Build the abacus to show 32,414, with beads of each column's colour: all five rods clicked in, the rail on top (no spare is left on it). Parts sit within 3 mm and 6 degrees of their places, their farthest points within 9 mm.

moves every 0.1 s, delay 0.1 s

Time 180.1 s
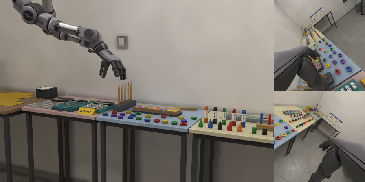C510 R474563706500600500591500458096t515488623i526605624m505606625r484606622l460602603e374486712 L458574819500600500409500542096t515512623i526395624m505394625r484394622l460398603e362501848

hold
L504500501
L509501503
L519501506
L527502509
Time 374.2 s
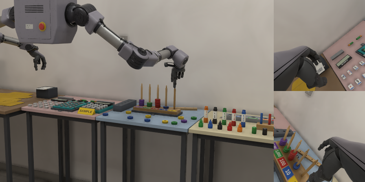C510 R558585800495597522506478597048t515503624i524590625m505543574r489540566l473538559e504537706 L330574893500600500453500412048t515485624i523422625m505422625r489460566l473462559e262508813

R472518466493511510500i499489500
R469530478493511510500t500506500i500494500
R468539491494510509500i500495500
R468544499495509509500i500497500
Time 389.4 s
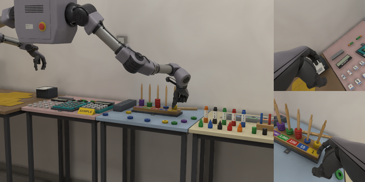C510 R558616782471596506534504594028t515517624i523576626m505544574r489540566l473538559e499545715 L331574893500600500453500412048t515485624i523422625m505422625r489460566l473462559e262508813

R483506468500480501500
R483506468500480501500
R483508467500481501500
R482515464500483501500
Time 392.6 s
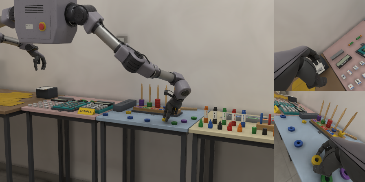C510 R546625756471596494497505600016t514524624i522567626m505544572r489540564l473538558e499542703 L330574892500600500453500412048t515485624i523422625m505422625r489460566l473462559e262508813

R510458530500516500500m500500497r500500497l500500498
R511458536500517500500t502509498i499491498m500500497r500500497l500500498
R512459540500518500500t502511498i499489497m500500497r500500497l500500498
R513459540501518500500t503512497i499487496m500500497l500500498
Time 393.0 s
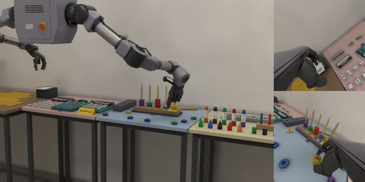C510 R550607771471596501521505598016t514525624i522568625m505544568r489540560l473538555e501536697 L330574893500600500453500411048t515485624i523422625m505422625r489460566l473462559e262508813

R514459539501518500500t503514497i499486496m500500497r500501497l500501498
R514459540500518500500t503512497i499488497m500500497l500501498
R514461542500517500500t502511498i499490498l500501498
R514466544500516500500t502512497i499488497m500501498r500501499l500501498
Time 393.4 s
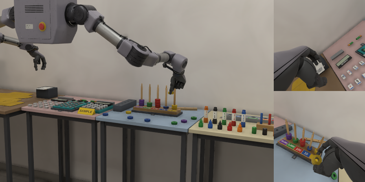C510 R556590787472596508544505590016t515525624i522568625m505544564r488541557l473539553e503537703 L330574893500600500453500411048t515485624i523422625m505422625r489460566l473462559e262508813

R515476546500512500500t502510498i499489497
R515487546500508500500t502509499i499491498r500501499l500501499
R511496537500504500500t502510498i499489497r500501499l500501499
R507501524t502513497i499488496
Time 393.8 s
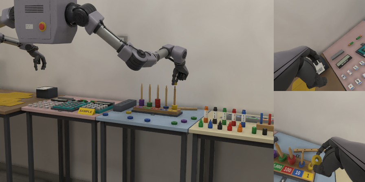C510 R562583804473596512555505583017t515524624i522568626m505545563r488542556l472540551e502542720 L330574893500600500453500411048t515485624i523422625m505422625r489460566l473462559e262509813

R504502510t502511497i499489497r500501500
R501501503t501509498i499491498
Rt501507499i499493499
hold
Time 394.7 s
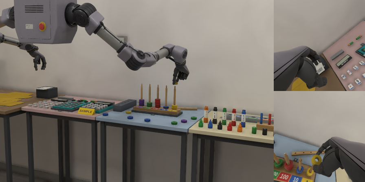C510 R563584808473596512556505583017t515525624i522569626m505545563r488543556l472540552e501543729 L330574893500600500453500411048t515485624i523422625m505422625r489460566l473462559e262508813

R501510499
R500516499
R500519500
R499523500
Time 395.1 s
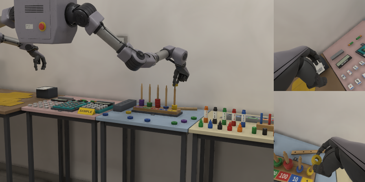C510 R563589808473596512556505583017t515525624i522569626m505545563r488543556l472540552e500544731 L331574893500600500453500411048t515485624i523422625m505422625r489460566l473462559e262508813

R500526500
R500533500
R500540500
R500541500t501509498i499490497
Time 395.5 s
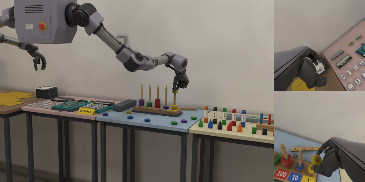C510 R563601808473596512555505583017t515524624i522568626m505545563r488543556l472540552e498546735 L330574893500600500453500411048t515485624i523422625m505422625r489460566l473462559e262508813

R500538500t501511498i499489497l500500499
R500526500t501512497i499487496
R500516500t501510498i499490497
R500508500t501503499i500497499l500500501
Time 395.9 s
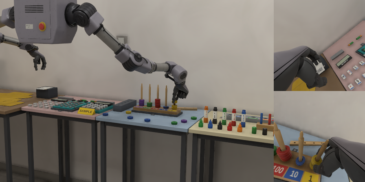C510 R563615808473596512556505583017t514524624i522568625m505545563r488543556l472540551e497546742 L330574893500600500453500411048t515485624i523422625m505422625r489460566l473462559e262508813

R500503500t501500500i500501500l500500501
Rt501499500i500501500
Ri500501500
Rt500499500i500501500
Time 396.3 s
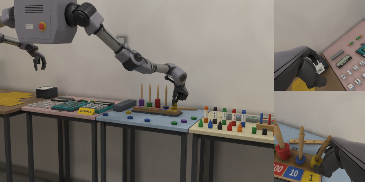C510 R563616808473596512556505583019t515523624i522570626m505545563r488543556l472540552e496546742 L330574893500600500453500411048t515485624i523422625m505422625r489460566l473462559e262508813

Rt500497500i500502500
R501500500t500498500
R505496497t500495500i500505500m500499502r500499502l500499501
R509490492m500499506r500499505l500499504
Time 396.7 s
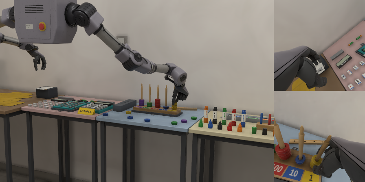C510 R563616808473596512556505583022t515521624i523572626m505545563r488543556l472540552e497545742 L330574893500600500453500411048t515485624i523422625m505422625r489460566l473462559e262508813

R512483482500502500500m500498507r500499505l500499504
R511481472500504500500m500499507r500499505l500499505
R501486460500508500500m500500505r500499505l500499504
R486493455500511500500m500501504r500499504l500499503
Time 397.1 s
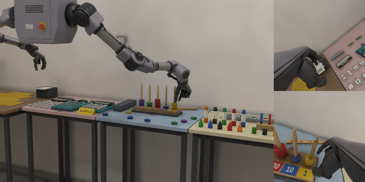C510 R567610801474596513558505581026t515518624i523576626m505543570r488542561l473539556e499545734 L331574893500600500453500412048t515485624i523422625m505422625r489460566l473462559e262508813

R471499461500513501500r500499503
R462502473501513501500
R455505492501511501500
R449508507501510500500
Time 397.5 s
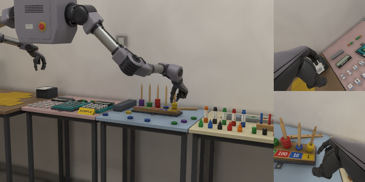C510 R556609785477596517573505569027t515517624i523576626m505544574r489540566l473538559e491549701 L331574893500600500453500412048t515485624i523422625m505422625r489460566l473462559e262508813

R448510519501508500500
R448510523500508501500
R449510523500507501500
R450509523500507500500
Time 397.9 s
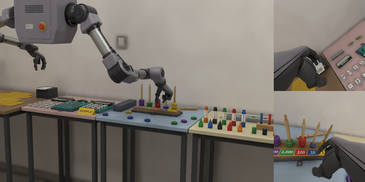C510 R536612792479596520580505560027t515517624i523576626m505544574r489540566l473538559e479558701 L330574893500600500453500411048t515485624i523422625m505422625r489460566l473462559e262508813

R449510523500507500500
R449510523500507500500
R448510523500507500500
R449512521500507500500
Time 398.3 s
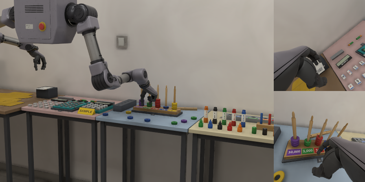C510 R515616801481596522586505552027t515517624i523576626m505544574r489540566l473538559e456569710 L330574893500600500453500411048t515485624i523422625m505422625r489460566l473462559e262508813

R452517517500506500500
R457522512500504500500
R469520506
R482515502
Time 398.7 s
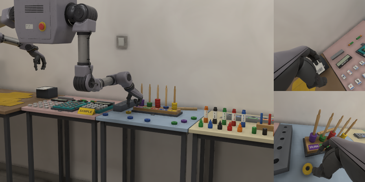C510 R494624809483596524590505544027t515517624i523576626m505544574r489540566l473538559e429572722 L330574893500600500453500411048t515485624i523422625m505422625r489460566l473462559e262508813

R493508500
hold
hold
hold
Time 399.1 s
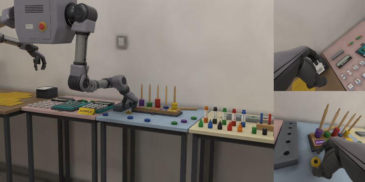C510 R491627809483596524590505544027t515517624i523576626m505544574r489540566l473538559e427572722 L330574893500600500453500411048t515485624i523422625m505422625r489460566l473462559e262508813

hold
R501504501t500502500i500498500
R501509501t500506500i499494499m500500499r500500499
R500512501t500503500i500497500m500500501r500500501
R500511500t500504500i500496500m500500501
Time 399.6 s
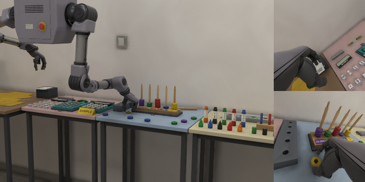C510 R491629809483596524590505544022t515520624i523572625m505544574r489540565l473538559e428572722 L330574893500600500453500411048t515485624i523422625m505422625r489460566l473462559e262508813

R500507500t500503500i500497500r500500501
R500502500i500496500
Rt500503500i500496500m500500499
Rt500502500i500498500
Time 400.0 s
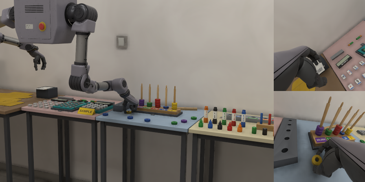C510 R491631810483596524590504544018t515523624i522569626m505544575r489540566l473538559e428572722 L330574893500600500453500412048t515485624i523422625m505422625r489460566l473462559e262508813

R500499500t501509498i500492498m500500497r500500498l500500499
R500494500500499500500t502515497i499486496m500500497r500500497l500500497
R502486500500498500500t502516496i499485495m500500497
R509474500500496500500t502517496i499483495m500500497r500500497
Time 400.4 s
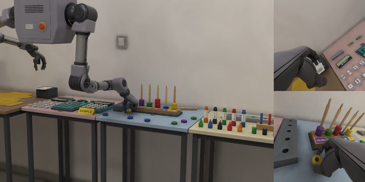C510 R491630810483596524589505545016t514525624i522568625m505544572r489540564l473538557e428572722 L330574893500600500453500411048t515485624i523422625m505422625r489460566l473462559e262508813

R519464500500494501500m500500497r500500497l500500498
R529461500500493501500m500500497l500500498
R537461500500492500500m500500497r500500497l500500498
R539462500500492500500t504517496m500500497l500501498
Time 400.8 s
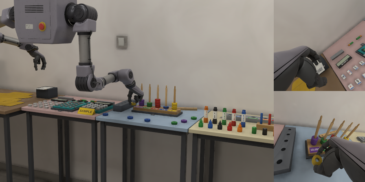C510 R502613809480596522584505553016t513525624i522567625m505544568r489540561l473538554e442572719 L330574893500600500453500412048t515485624i523422625m505422625r489460566l473462559e262508813

R540461499500492500500
R540461499500492500500m500500497r500501497l500501498
R541462500500493500500
R540462500500493500500
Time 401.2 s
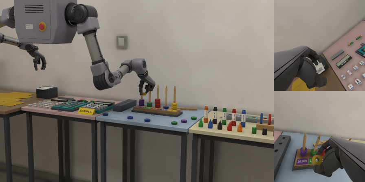C510 R518598809478596520578505562016t514525624i522567625m505544564r488541557l473539552e466567716 L331574893500600500453500412048t515485624i523422625m505422625r489460566l473462559e262508813

R541462500500492500500m500501498r500501499l500501499
R544466499500493500500
R547473499500494500500
R551483499500496500500
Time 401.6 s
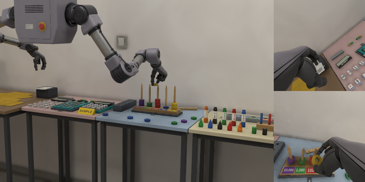C510 R534585809476596518572505569016t514525624i522567625m505545562r488542556l472540551e483558715 L331574893500600500453500412048t515485624i523422625m505422625r489460566l473462559e262508813

R552493499500497500500
R552501499
R547505499
R534506499
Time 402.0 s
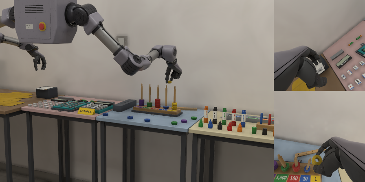C510 R557583808475595517569505572016t514525624i522567625m505545562r488542556l472540551e498547723 L331574893500600500453500411048t515485624i523422625m505422625r489460566l473462559e262508813

R522505500
R510503500
R502502500
hold
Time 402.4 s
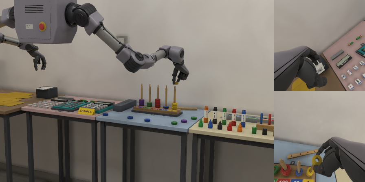C510 R563584808475595517569505572016t514525624i522567625m505545562r488542556l472540551e499545727 L331574893500600500453500411048t515485624i523422625m505422625r489460566l473462559e262508813

hold
hold
R498505500
R497512500t505517496r500501499
R498519500
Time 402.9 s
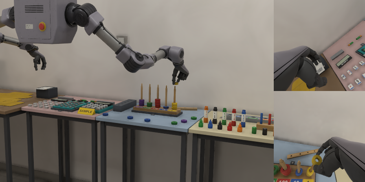C510 R563584808476596517569505572016t514525624i522567625m505545562r488542556l472540551e499546726 L331574893500600500453500411048t515485624i523422625m505422625r489460566l473462559e262508813

R499524500
R500528499
R500534499
R500540500
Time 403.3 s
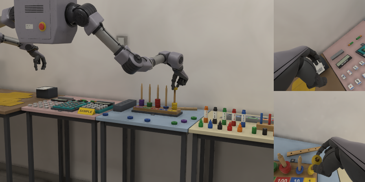C510 R562596808476596517569505572016t515525624i522567625m505545562r488543555l472540551e495549729 L331574893500600500453500412048t515485624i523422625m505422625r489460566l473462559e262508813

R500542501
R500533500
R500521500t502513497i499488497
R500511500t501504499i500496499
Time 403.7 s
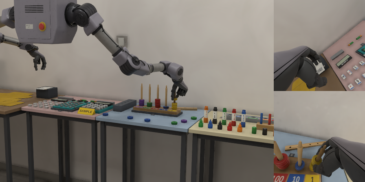C510 R562611808475595517569505572016t515525624i522567625m505545562r488543555l472540551e493551735 L330574893500600500453500411048t515485624i523422625m505422625r489460566l473462559e262508813

Rt500499500i500501500
R500501500
Rt500499500
Ri500501500
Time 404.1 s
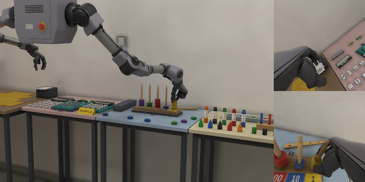C510 R562613808476596517569505572019t515523624i522569626m505545562r488543555l472540551e493551735 L330574893500600500453500411048t515485624i523422625m505422625r489460566l473462559e262508813

Rt500497500i500502500
R500499500t500498500
R503495497t500495500i500504500m500500502r500499502l500499501
R508490494t500493500i501507500m500499506r500499505l500499504
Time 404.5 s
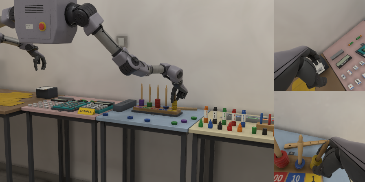C510 R563612808476596517569505572023t515520624i523572626m505545563r488543556l472540551e493551735 L330574893500600500453500411048t515485624i523422625m505422625r489460566l473462559e262508813

R515482489t500491500i501510500m500499509r500499506l501498505
R519476486t500491500i501509500m500499507r500499505l500498505
R517479487m500500506r500499505l500499504
R511485491t500497500r500499504l500500503
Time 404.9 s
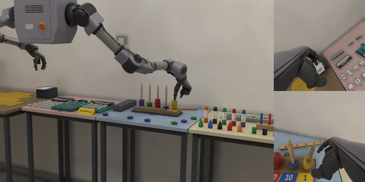C510 R569604803476596517569505572038t515510624i524582626m505543572r489541563l473537557e498547731 L331574893500600500453500412048t515485624i523422625m505422625r489460566l473462559e262508813

R505493496r500499503
Rr500499502
hold
hold
Ri500502500m500500501
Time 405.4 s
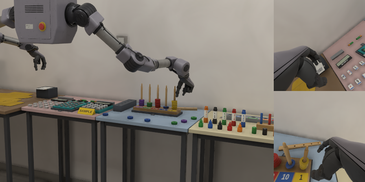C510 R571602801476596517569505572039t515509624i524583626m505544574r489540566l473538559e499545730 L330574893500600500453500412048t515485624i523422625m505422625r489460566l473462559e262508813

Rt500495501i501507501m500501512
Rt500487501i501511501m500514535
Rt500482499i502518499m500537547
Rt500484498i502516498m500557538
Rm500543518
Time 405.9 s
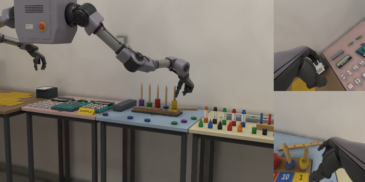C510 R571602802476596517569505572073t515495625i525599626m505565617r489540566l473538559e499546731 L330574893500600500453500411048t515485624i523422625m505422625r489460566l473462559e262508813

Rm500528502
Rm500512499
hold
hold
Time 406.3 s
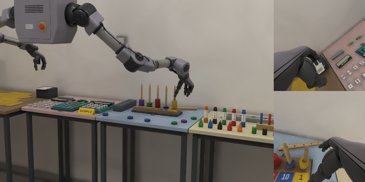C510 R571602802476596517569505572096t515488623i526605625m505604626r489540566l473538559e499546731 L330574893500600500453500411048t515485624i523422625m505422625r489460566l473462559e262508813

R501493499500498499500t500505502i500498501m500499500
R501484499500496497500t500509502i500495501m500496500
R500471498499492494500
R497462498498489492500t500504500i500496500m500496500
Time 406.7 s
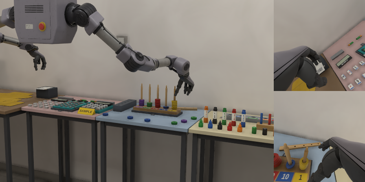C510 R571598801478596516567503575094t515493624i525601626m505603626r489540566l473538559e500545727 L330574893500600500453500411048t515485624i523422625m505422625r489460566l473462559e262508813

R489462499498487490500t500502500i500496500m500496500
R480468499498485489500m500496500
R468479499498484489500i500496500m500496500
R460486499499485490500i500497500m500496500
